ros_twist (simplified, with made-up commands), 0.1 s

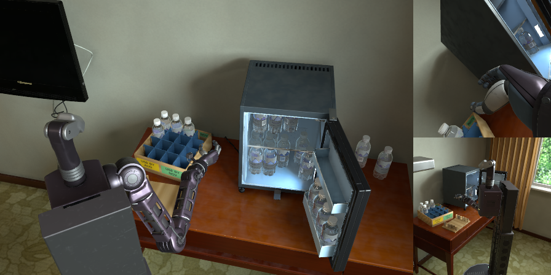R 304 -549 226, 96 -27 -7, -27 -96 3, 41, tips 13 12 104, 20 66 106, 5 67 105, -8 34 56, -18 33 50. Base. Camera -906 -26 1425, 69 -30 -66, -42 -91 -3

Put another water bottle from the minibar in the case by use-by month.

twist: {linear: {x: -0.240, y: -0.001, z: 0.005}, angular: {x: 0.04, y: -0.04, z: -0.16}}
gripper: {position: 0.041}
thumb: {thumb_x: 0.000, thumb_y: 0.000, thumb_z: 0.000}
index: {index_x: 0.000, index_y: 0.000, index_z: 0.000}
middle: {middle_x: 0.000, middle_y: 0.000, middle_z: 0.000}
ring: {ring_x: 0.000, ring_y: 0.000, ring_z: 0.000}
little: {little_x: 0.000, little_y: 0.000, little_z: 0.000}
cmd_vel: {linear: {x: 0.000, y: 0.000}, angular: {z: 0.00}}
